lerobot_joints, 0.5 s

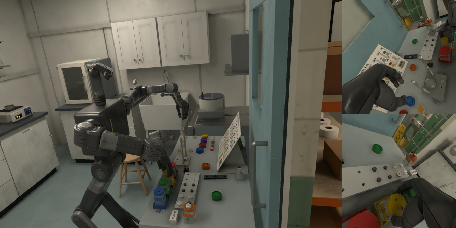R joints 73 -6 -106 98 59 -115 162, 316 40 91, 0 -1 -100, 57 -82 1, 48, tips 9 14 124, 25 77 125, 7 79 126, -10 43 56, -22 42 51. L joints 69 99 -63 113 112 -62 -29, 351 415 303, 0 0 -100, -77 64 0, 27, tips 15 -26 125, 24 -67 125, 6 -68 125, -10 -40 66, -21 -39 60. Torso joints 371. Base. Camera 704 -1139 867, -25 91 -32, 97 23 -10
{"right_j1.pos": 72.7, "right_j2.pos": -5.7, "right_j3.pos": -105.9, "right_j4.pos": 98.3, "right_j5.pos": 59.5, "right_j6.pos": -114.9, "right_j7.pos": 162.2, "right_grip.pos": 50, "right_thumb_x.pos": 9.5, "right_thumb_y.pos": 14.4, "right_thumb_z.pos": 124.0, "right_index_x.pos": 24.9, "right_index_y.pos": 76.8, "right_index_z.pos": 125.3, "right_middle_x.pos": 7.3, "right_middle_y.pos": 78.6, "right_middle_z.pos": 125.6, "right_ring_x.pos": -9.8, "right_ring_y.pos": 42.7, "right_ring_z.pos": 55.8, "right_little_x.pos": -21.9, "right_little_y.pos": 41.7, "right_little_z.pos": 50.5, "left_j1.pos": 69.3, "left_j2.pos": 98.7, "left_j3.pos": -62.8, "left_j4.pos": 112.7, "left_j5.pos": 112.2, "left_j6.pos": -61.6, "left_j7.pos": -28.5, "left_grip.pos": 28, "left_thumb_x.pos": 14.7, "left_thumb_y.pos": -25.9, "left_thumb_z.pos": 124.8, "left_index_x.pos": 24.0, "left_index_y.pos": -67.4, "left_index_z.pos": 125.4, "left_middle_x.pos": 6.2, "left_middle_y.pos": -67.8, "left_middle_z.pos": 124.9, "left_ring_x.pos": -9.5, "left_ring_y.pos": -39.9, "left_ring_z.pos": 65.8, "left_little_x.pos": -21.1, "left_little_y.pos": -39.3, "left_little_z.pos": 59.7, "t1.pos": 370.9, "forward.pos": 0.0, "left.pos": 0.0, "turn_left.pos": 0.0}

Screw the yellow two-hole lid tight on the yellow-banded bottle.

{"right_j1.pos": 74.2, "right_j2.pos": -5.0, "right_j3.pos": -104.8, "right_j4.pos": 100.3, "right_j5.pos": 60.3, "right_j6.pos": -115.3, "right_j7.pos": 161.3, "right_grip.pos": 67, "right_thumb_x.pos": 12.2, "right_thumb_y.pos": 4.4, "right_thumb_z.pos": 124.0, "right_index_x.pos": 24.5, "right_index_y.pos": 86.5, "right_index_z.pos": 125.3, "right_middle_x.pos": 6.8, "right_middle_y.pos": 87.7, "right_middle_z.pos": 125.6, "right_ring_x.pos": -9.8, "right_ring_y.pos": 40.7, "right_ring_z.pos": 58.3, "right_little_x.pos": -21.4, "right_little_y.pos": 40.2, "right_little_z.pos": 53.5, "left_j1.pos": 69.3, "left_j2.pos": 98.7, "left_j3.pos": -62.8, "left_j4.pos": 112.6, "left_j5.pos": 112.3, "left_j6.pos": -61.6, "left_j7.pos": -28.5, "left_grip.pos": 28, "left_thumb_x.pos": 14.8, "left_thumb_y.pos": -25.9, "left_thumb_z.pos": 124.8, "left_index_x.pos": 24.0, "left_index_y.pos": -67.5, "left_index_z.pos": 125.4, "left_middle_x.pos": 6.2, "left_middle_y.pos": -67.9, "left_middle_z.pos": 124.9, "left_ring_x.pos": -9.6, "left_ring_y.pos": -39.8, "left_ring_z.pos": 65.7, "left_little_x.pos": -20.9, "left_little_y.pos": -39.4, "left_little_z.pos": 59.8, "t1.pos": 370.5, "forward.pos": 0.0, "left.pos": -0.1, "turn_left.pos": 0.0}
